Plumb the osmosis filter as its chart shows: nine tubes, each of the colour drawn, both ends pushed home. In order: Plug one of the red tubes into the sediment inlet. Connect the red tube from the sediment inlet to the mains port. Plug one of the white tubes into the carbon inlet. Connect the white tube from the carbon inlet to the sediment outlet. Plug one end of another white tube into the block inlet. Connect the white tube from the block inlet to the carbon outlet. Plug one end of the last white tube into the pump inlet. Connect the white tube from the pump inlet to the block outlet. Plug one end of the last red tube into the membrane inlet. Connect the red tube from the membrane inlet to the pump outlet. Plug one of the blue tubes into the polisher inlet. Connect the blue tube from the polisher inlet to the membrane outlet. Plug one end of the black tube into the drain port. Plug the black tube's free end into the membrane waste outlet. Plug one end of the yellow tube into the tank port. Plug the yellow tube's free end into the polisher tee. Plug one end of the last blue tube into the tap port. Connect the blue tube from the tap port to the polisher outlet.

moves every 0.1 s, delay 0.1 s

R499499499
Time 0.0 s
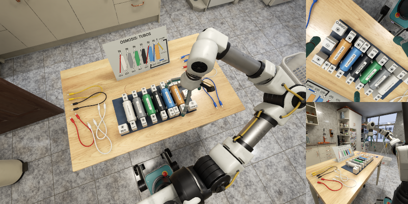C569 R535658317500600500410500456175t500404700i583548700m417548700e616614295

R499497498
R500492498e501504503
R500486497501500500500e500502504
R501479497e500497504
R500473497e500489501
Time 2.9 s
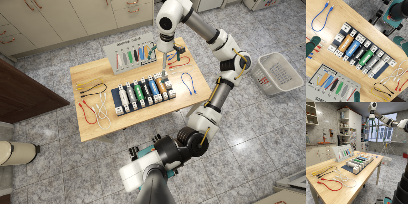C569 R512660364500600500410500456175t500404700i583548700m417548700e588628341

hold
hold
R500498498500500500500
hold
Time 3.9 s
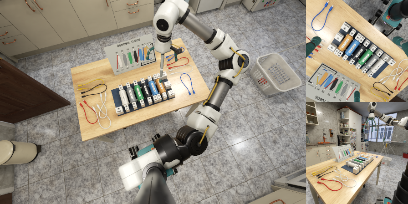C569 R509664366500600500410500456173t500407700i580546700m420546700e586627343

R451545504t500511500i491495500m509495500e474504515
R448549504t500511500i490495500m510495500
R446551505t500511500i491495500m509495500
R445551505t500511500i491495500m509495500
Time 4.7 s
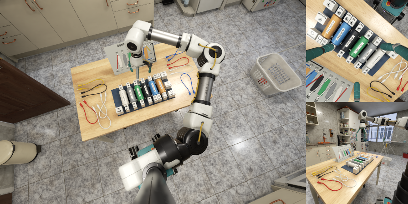C569 R475695370500600500410500457114t500437700i556532700m444532700e562631354

R462515502t500511500i490495500m510495500
R472507502t500512500i490494500m510494500
R484502501t500512500i490494500m510494500
Rt500512500i490494500m510494500
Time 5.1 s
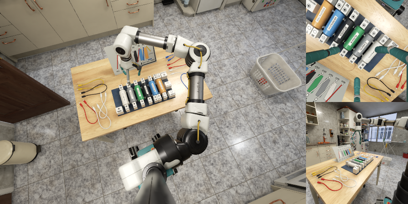C569 R462703372500600500410500456086t500451700i543525700m457525700e549633357

R498498499500499500500t500512500i489494500m510494500
R500498498t500512500i489494500m511494500
Rt500512500i489494500m511494500
Rt500506500i491494500m510494500
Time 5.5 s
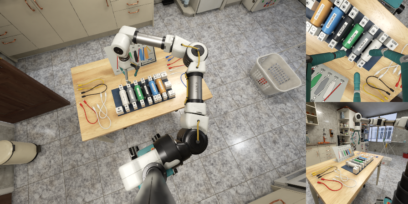C569 R460703372500600500410500456056t500467700i530518700m469518700e547633357

Rt500504500i495497500m505497500
Rt500505499i495497499m505497499
R499498498t500502500i499499500m501499500
R499497497
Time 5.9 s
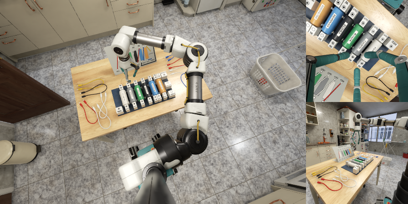C569 R460703372500600500410500456037t500475700i522512700m478513700e548633357

hold
Rt500499500
hold
hold
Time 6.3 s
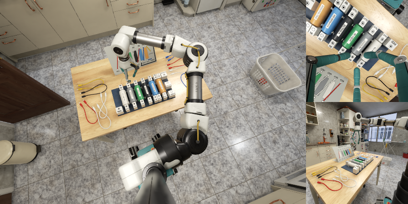C569 R460702372500600500410500456036t500476700i521512700m479512700e547633357

B502501504
B507506516
B513513534
B519520550
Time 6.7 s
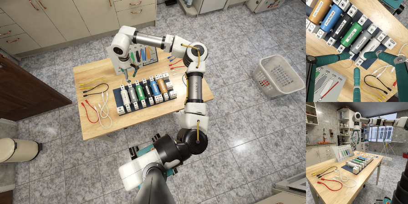C569 R459702372500600500410499456036t500476700i521512700m479512700e547633356

B524525560
R495499497 B525526563
B522523557
B517516545
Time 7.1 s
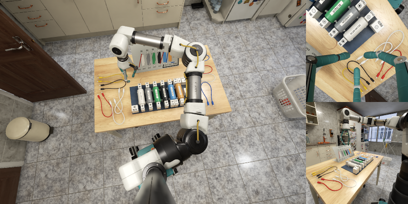C569 R458703371501600499410500456036t500476700i521512700m479512700e550633354

B511509527
hold
hold
hold
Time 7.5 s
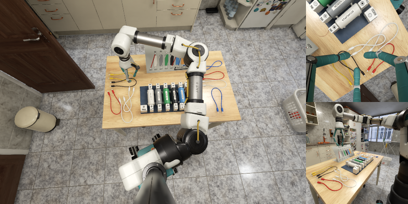C569 R462702372501600500410501456036t500476700i521512700m479512700e551633358

hold
hold
hold
hold
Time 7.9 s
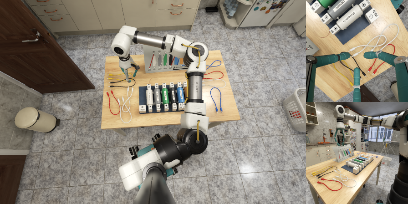C569 R460702372500600499410500456036t500476700i521512700m479512700e548633357

hold
hold
hold
R486500501
R470501504
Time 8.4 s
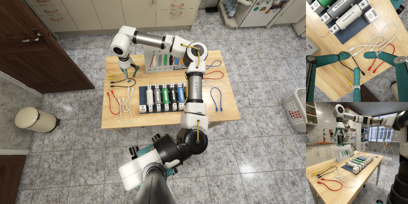C569 R460702372500600500410500456036t500476700i521512700m479512700e547633357

R451503507
R439505508
R433510508
R431517507
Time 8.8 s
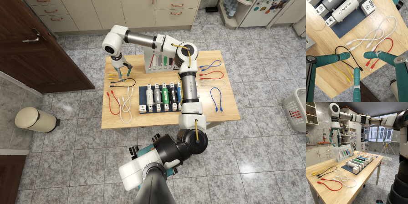C569 R447703374500600499410500456036t500476700i521512700m479512700e534634358

R434527506
R439538505
R448549504
R457558503
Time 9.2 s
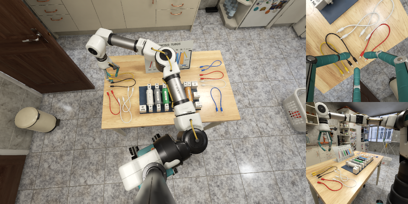C569 R425712377501600499410500456036t500476700i521512700m479512700e511639355

R468565502
R476570502
R483573501
R487573500
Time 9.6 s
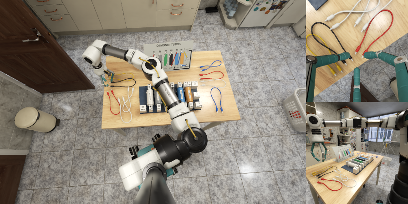C569 R413733379501600499410500456036t500476700i521512700m479512700e497651350

R491567499
R494558499
R497543499
R498530499
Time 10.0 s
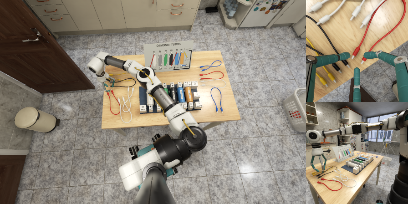C569 R410756379501600499410500456036t500476700i521512700m479512700e490665345

R499516499
hold
hold
hold
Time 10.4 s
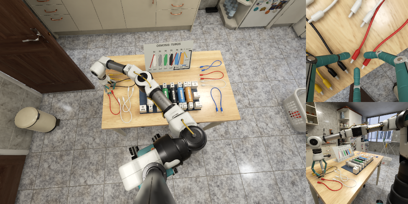C569 R409764379500600499410500456036t500476700i521512700m479512700e488670343

R499507499
R497516499501499500500
R496525499
R496527499
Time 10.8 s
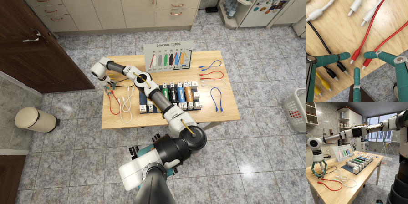C569 R408768379500600500411500455036t500476700i521512700m479512700e487671342

R497524499
R499519499
R499512499
R500508499
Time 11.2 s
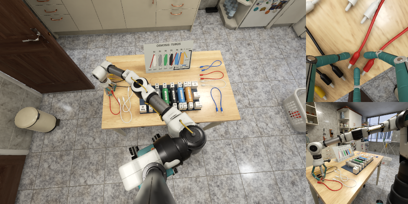C569 R408776380500600500411500455036t500476700i521512700m479512700e482677337

hold
R500501498
Ri500501500m500501500
hold
hold
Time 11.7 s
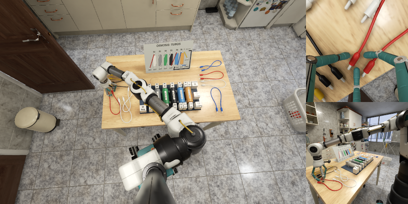C569 R407777380500600500411500455035t500476700i522511699m479511699e481678336

R501500498i499502500
Rt500503500i497500500m502500500
Rt500505500i496499500m504498500
Rt500505500i496498500
Rt500505500i496498500m504498500
Rt500505500i496498500m504498500
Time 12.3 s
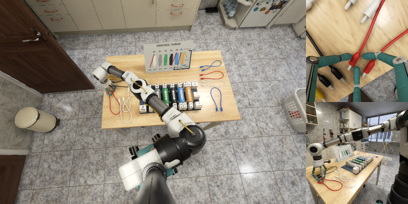C569 R407777380500600500411500455027t500480700i517510699m482510699e481678336

R500499498t500505500i496498500m504498500
Rt500505500i496498500m504498500
Rt500501500i496498500m500500501
Ri500499500m499500500
Rt500507497i494495497m508495497
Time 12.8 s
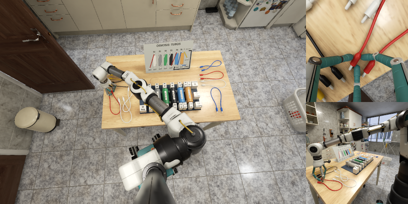C569 R407777380500600500411501455020t500483700i514509700m485509700e481678336

Rt500514495i487491494m516491494
Rt500519493i481488492m521487491
Ri485488494m514488494
Rt500519493i492488496m506488496
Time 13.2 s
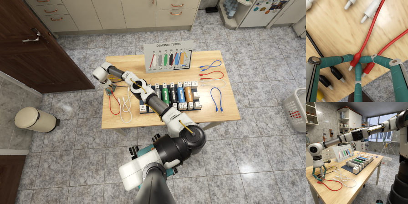C569 R407777380500600500411500455008t500485699i505507697m496507696e481678336

Rt500517494i494488496m505487496
Ri494487496
Ri494486496m505486496
hold
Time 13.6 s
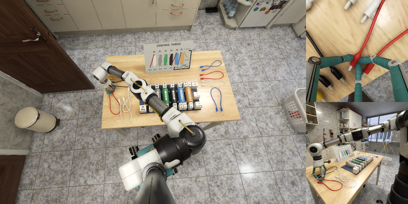C569 R407777380500600500411500455008t500485699i505507697m495507697e481678336

Rt500518494i495486496m504486496
Ri489490494m512490494
hold
hold
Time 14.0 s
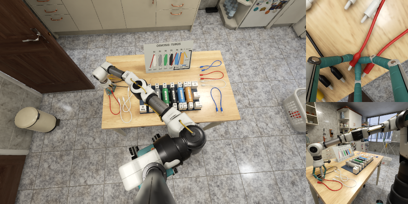C569 R407777380500600500411500455008t500484699i505506697m495506697e481678336

hold
R501490498
R501481498
R501471499
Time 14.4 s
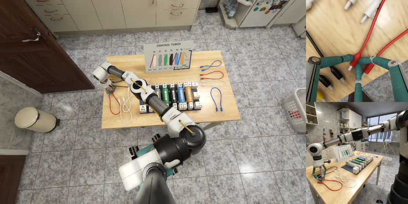C569 R408776380500600500411500455008t500485699i504507697m495507697e483676338

R500465498
R500456498500499500500
R500449497500498500500
R501440498500497500500
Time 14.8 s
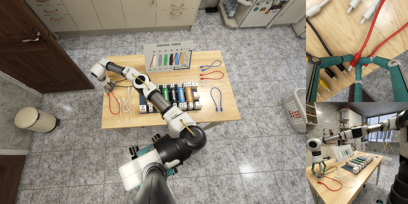C569 R407766380500600501411500455008t500485699i504507697m495507697e486671341

R500433497500495500500
R500426497500494500500
R500422496500492500500
R501420496500489499500
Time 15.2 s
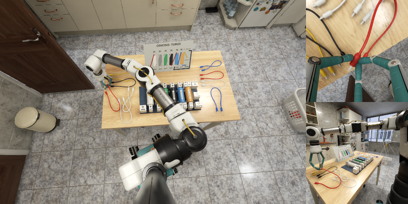C569 R407745379500600501413500450008t500485699i504507697m495507697e490659346

R501420495500486499500
R501420495500482499500
R501421494500479500500
R502424494499475500500
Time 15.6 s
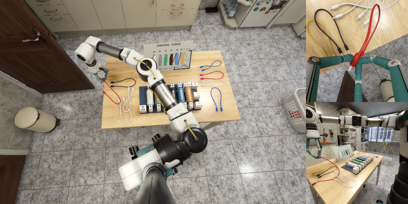C569 R408719379500600501422501438008t500485699i504507697m495507697e492645347

R502428493499472500500
R502434492500469499500
R502440490500467499500
R502447489500465499500
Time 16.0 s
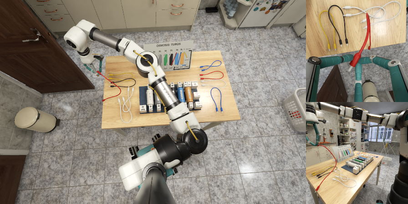C569 R408692377499600501448500414008t500485699i504507697m495507697e492630344

R502454489500463499500
R502462489500461500500
R502469489500460500500
R503477488500460500500
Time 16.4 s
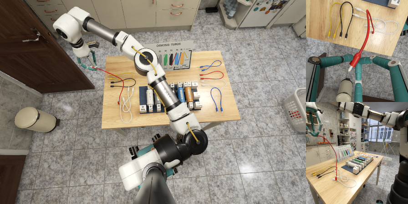C569 R409678374500600500483500401008t500485699i504507697m495507697e491625342

R503483488500460499500
R503488489500462499500
R502492489500465500500
R502495490500469500500
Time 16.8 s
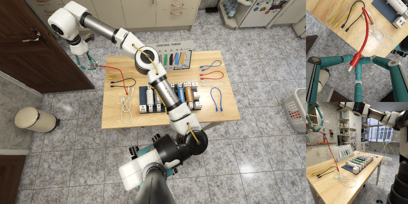C569 R410672371500600500529500404008t500485699i504507697m495507697e492622342

R502496491500473500500
R502497493500478500500
R501498494500482500500
R501499495500487500500
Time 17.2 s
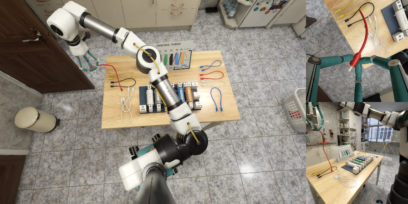C569 R411671368499600500559500419008t500485699i504507697m495507697e494621342

R500499496500491500500
R500499496500495499500
hold
hold
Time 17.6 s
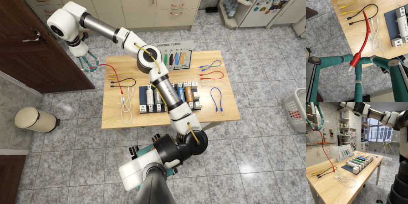C569 R411671367499600500569500427008t500485699i504507697m495507697e494621343

hold
hold
hold
R499499498
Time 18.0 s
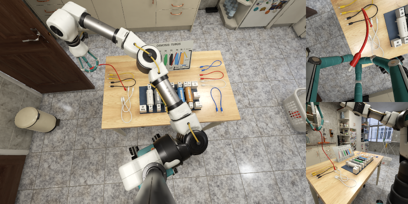C569 R411671367500600500569500428008t500485699i504507697m495507697e494621342

hold
hold
hold
hold
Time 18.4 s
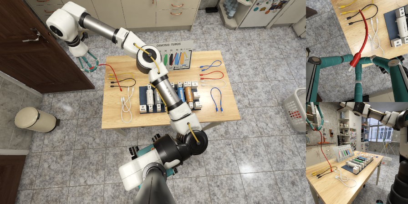C569 R411671367500600500569500428008t500485699i504507697m495507697e494621342

hold
B501497494
B503490481
B506480465
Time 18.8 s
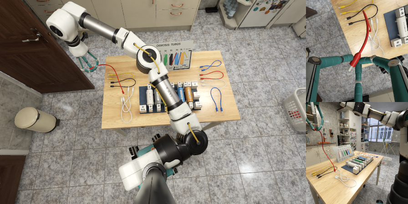C569 R411671367500600500569500428008t500485699i504507697m495507697e494621343

R505499501500500501500 B509471450
B511464439
B511460432
B511460430
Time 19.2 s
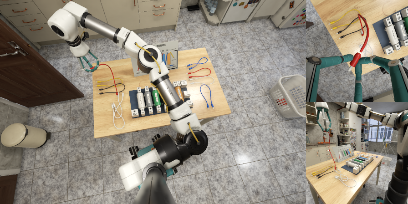C569 R413671368500600500569500428008t500485699i504507697m495507697e499621345

B511463434
B510469442
B507476454
B504485470
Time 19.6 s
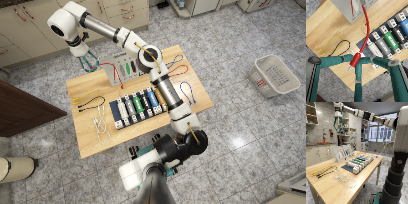C569 R410671367499600499569500428008t500485699i504507697m495507697e493621342

B502493487
hold
hold
hold
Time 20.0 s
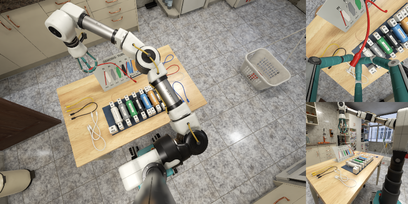C569 R408671366499600500569500428008t500485699i504507697m495507697e490621340

hold
hold
hold
hold
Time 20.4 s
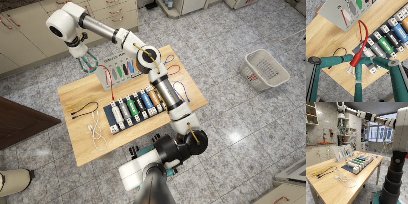C569 R411671367500600500569500428008t500485699i504507697m495507697e494621343

hold
hold
hold
hold
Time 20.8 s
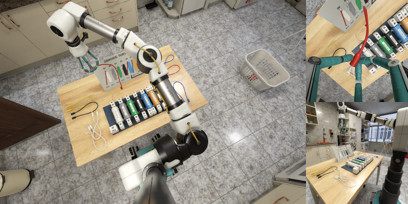C569 R411671367500600500569500428008t500485699i504507697m495507697e494621343

R500499498500499500500
R499499496500493500500
R499499494500485500500
R499499492501479500500
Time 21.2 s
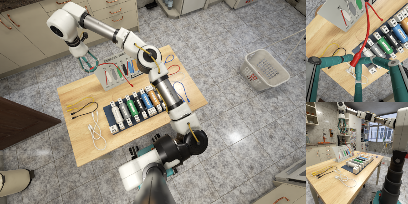C569 R411671367499600500572500430008t500485699i504507697m495507697e494621343

R500500491501475499500
R500500490501472499500
R501501489500468499500
R501501488500464500500
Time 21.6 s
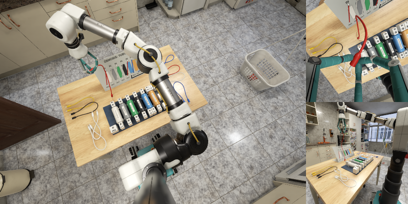C569 R411671364500600500589500454008t500485699i504507697m495507697e494621343

R502502488500461500500
R502502488500459500500
R502503488500458500500
R502503488500458500500
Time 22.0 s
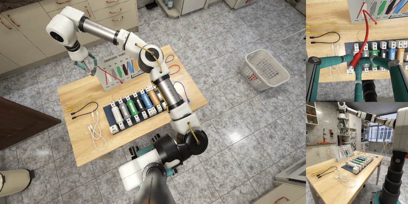C569 R411672361500600500600500492008t500485699i504507697m495507697e496622344

R503503489500458500500
R503504489500459500500
R503506490500460500500
R502510490500462500500
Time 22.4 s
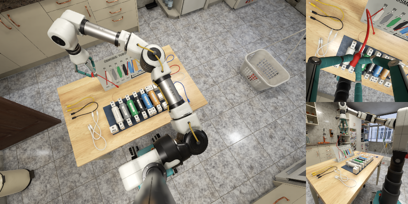C569 R412673358500600500592500539008t500485699i504507697m495507697e498623346

R502514491500466500500
R502519492500470500500
R501524494500475500500
R501531495500480500500
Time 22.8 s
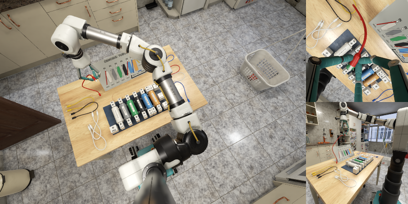C569 R413678356500600500568500573008t500485699i504507697m495507697e500626347

R501538495500484500500
R501545495500489500500
R501551496500493500500
R501556496
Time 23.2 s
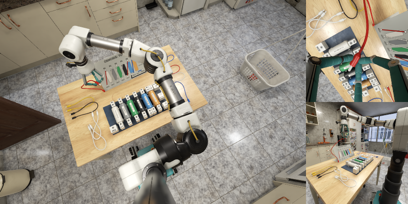C569 R414690354500600500552500586008t500485699i504507697m495507697e501633350

R501559496
R502561496
R502562496
R503561496500500501500
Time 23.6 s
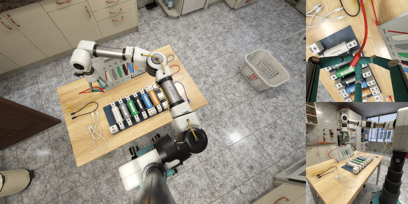C569 R414712354500600500549500587008t500485699i504507697m495507697e503646353

R503559495500499503500
R503555495501498505500
R503550494502497508500
R503543494502496511500
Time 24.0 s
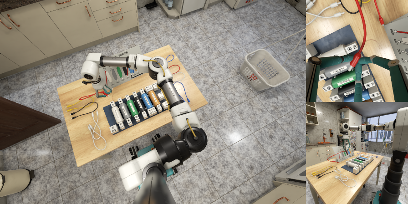C569 R415730352498600500548501588008t500485699i504507697m495507697e506654354

R503537494503495514500
R503531494504493517500
R502525494505492521500
R502518493506491524500
